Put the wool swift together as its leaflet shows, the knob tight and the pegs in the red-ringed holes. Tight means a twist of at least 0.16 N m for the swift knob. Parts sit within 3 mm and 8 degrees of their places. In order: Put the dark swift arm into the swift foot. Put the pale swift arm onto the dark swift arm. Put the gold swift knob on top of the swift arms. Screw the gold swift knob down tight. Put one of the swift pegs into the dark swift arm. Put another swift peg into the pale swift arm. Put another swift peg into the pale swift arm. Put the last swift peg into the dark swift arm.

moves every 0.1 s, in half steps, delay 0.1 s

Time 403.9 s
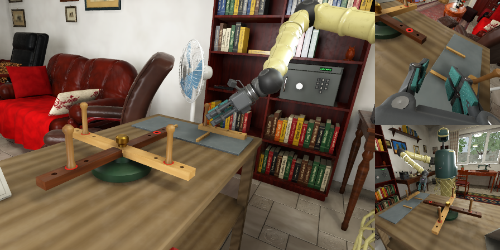C517 R531557469426565518524500597050e632454538

R524514588502510500500
R521514580502508500500
R516516571
R514518563500502500500
R511518553
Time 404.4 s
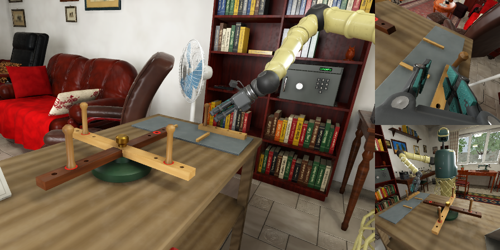C517 R536560492427564524531500595040e649455547

R510514541
R504510528
R503506516
R503504506
hold
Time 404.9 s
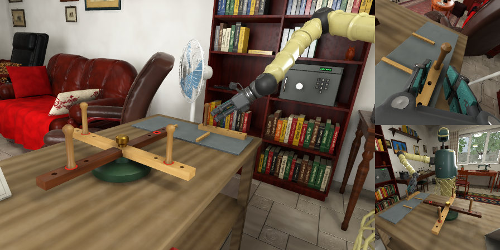C517 R539563503427564524532500595040e656458550

hold
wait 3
R488506503500500500492
R475510508
R463516511
R457516512
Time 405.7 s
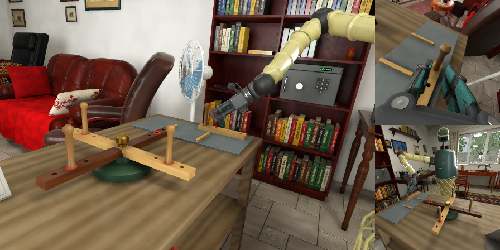C517 R536565504427564524532500595032e654458550

R459514510
R467512509
R476508506
R486506503
hold
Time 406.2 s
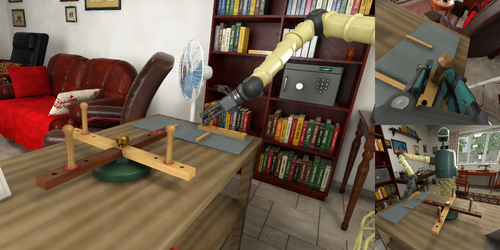C517 R527568507428564524532500595032e648460548

hold
R500500498500500500468
hold
hold
R500502500
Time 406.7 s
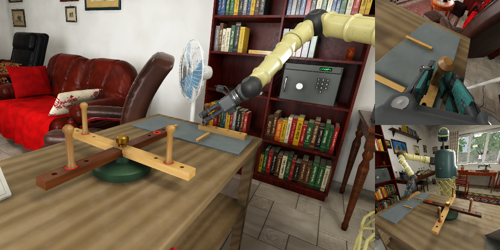C517 R526568507427564524532500595014e647460547

hold
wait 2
R500492498
R500480498
R498460498e505458492
R495448492
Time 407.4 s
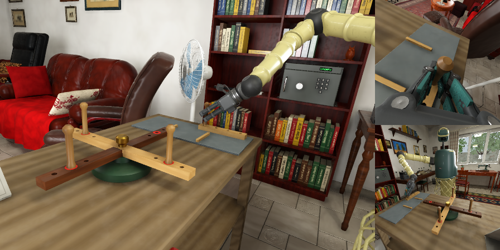C517 R526566507427564524532500595014e648459547

R482446476500498500500
R468456457500496500500
R452470436500492498500
R441478423500492500500
R438480415500492500500
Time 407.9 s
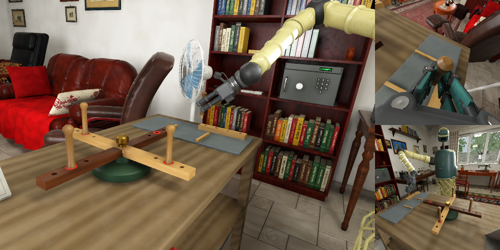C517 R520554498427565522529500596014e642448542

R438482415500490500500
R438482417500490500500e431476448
R438480415500490500500e431476444
R438480413500490500500e435480443
R438482413500490502500e437484443
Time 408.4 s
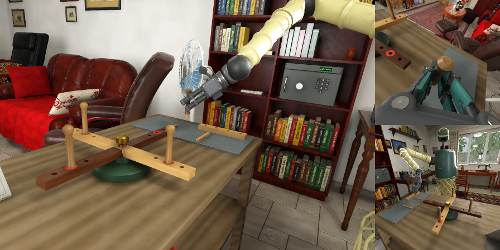C517 R503548476425565516521500598014e622443529

R440482417500490502500e441486443
R441482419500490500500
R445488425500492500500
R450496430500494500500
R459506441
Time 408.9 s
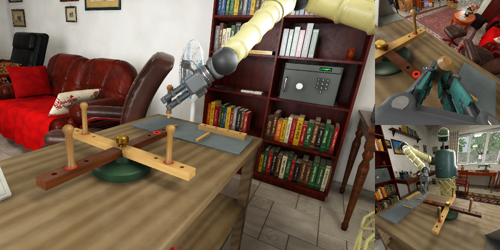C517 R486543454424565509512500599014e606440513

R466514451500498502500
R473518462500498502500
R479518472
R486512481
R491506487
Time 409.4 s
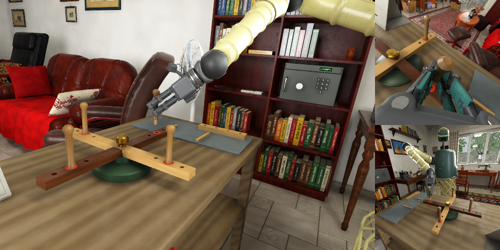C517 R477546442424565508510500599014e596445504

R497504494
R500504498
hold
hold
hold
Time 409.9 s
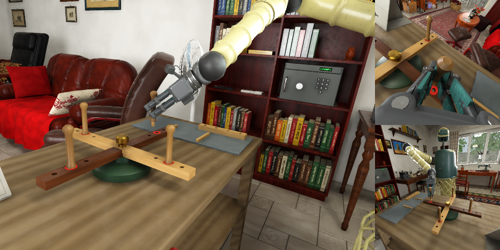C517 R476547440424564508510500599014e595446503

R506508503
R513514509
R517520511
R515524509
R508520503
R502512500
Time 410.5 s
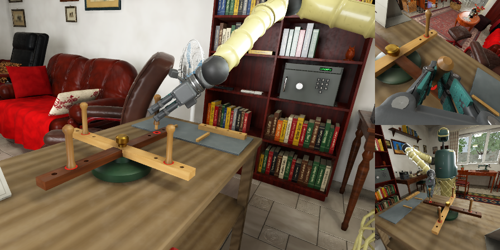C517 R479551442424564508510500599014e596448506

R500506500
hold
hold
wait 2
R500504498
R498508498
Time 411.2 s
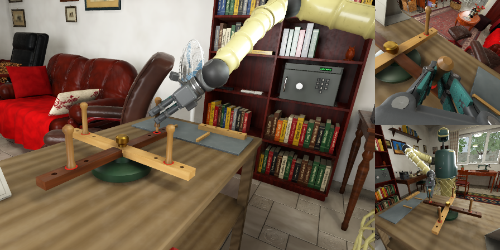C517 R479552442424564508510500599014e596449506

R498512500
R500512500
R502512500
R500514500
R500514500
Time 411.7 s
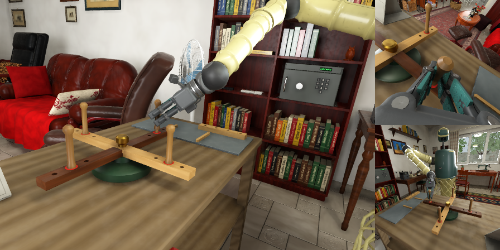C517 R479554442424564508510500599014e595451506

R500514498
R500512498
hold
hold
R502502500500500500536
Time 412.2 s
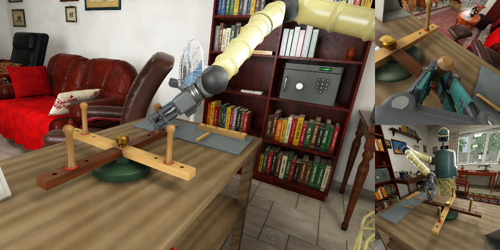C517 R479557442424564508510500599014e594454506

hold
R500502500
hold
hold
hold
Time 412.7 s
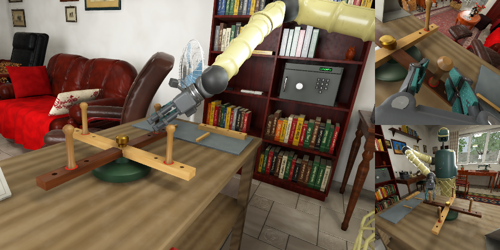C517 R479557442424564508510500599050e594454506

R520492496e510480505
R540482495e521470514
R560464495e532458521
R570452494500500500540e540448523
R558436493500500500540e542436516
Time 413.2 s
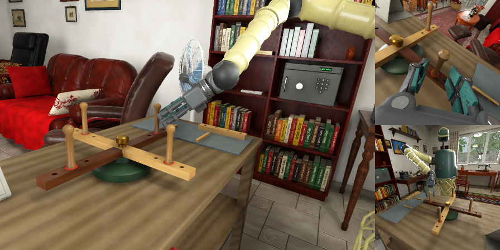C517 R489551441424564508510500599050e598449509

R538424497500500500540e541428506
R532420497500500498537
R534424497
R532432497
R528444496
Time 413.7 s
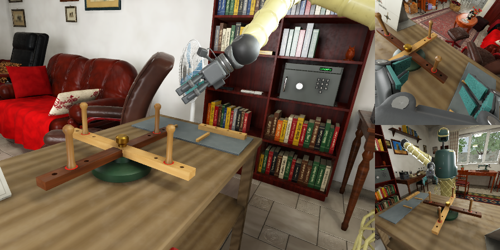C517 R500531440424564508510500599112e609432512

R518462496
R510478497
R504492500
hold
hold
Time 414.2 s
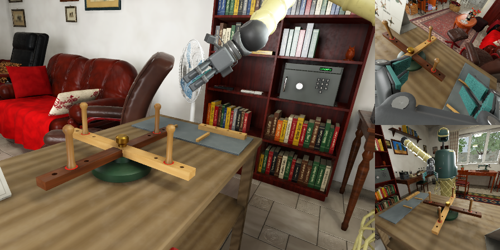C517 R504523440424565508510500599112e615424512

hold
hold
hold
hold
hold
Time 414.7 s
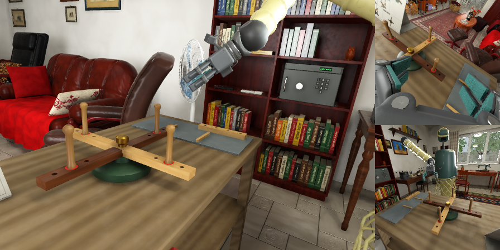C517 R504524440424565508510500599112e615424512

hold
hold
hold
hold
hold
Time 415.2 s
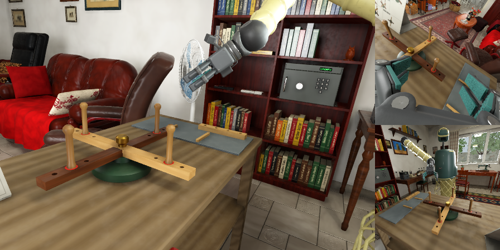C517 R504524440424565508510500599112e615424512

done
